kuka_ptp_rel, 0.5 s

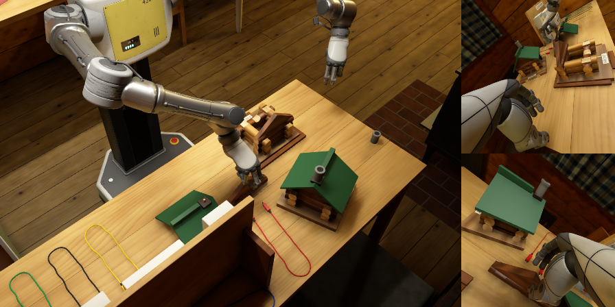R joints 98 33 -106 82 -115 51 -94, 697 -24 92, 0 0 -100, 100 1 0, 36, tips 15 26 134, 25 77 135, 7 78 135, -11 43 71. L joints 66 94 -80 102 123 -40 -42, 583 482 141, 0 0 -100, -67 75 0, 37, tips 14 -24 134, 26 -77 136, 7 -77 135, -11 -44 71. Torso joints 728. Base. Camera 1281 -606 1194, -48 42 -77, 66 75 0

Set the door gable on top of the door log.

R: PTP_REL {A1 -3.17, A2 -2.13, A3 -0.80, A4 -2.07, A5 -3.22, A6 -1.33, A7 1.95}
R: GRIP(26.2)
R: SET_thumb({thumb_x 1.0, thumb_y 8.6, thumb_z -1.0})
R: SET_index({index_x -0.5, index_y -6.0, index_z -0.9})
R: SET_middle({middle_x -0.2, middle_y -4.0, middle_z -0.3})
R: SET_ring({ring_x -0.2, ring_y 0.0, ring_z -1.1})
L: GRIP(37.0)
